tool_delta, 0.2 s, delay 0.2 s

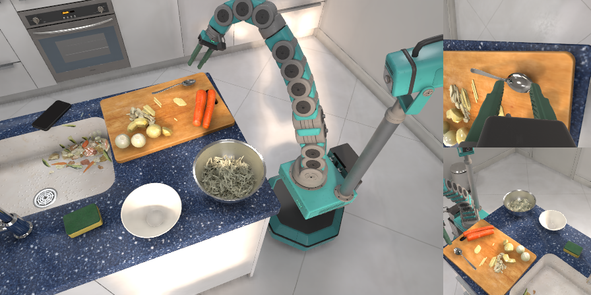R -108 733 993, -53 84 -10, 81 54 24, 34. Camera 1695, 0 79 61, 100 0 0

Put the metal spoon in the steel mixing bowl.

R492467523505494580500
